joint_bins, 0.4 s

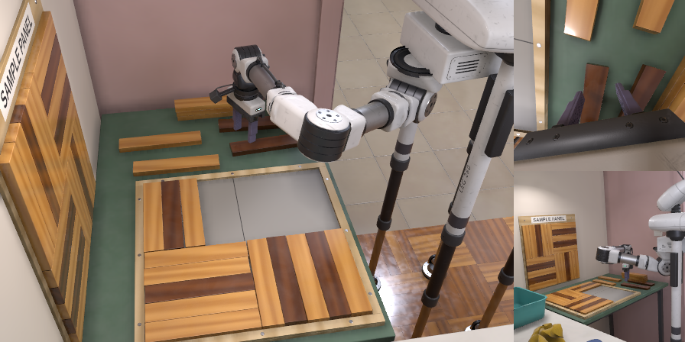R joints -37 103 87 122 -100 -85 -106, 615 -175 57, 4 -1 -100, 35 -94 2, 57. Torso joints 537. Base. Camera 904 984 977, -20 -72 -67, -96 27 0

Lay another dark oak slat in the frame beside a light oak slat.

160 126 125 134 124 122 147 133 128 128 128 128
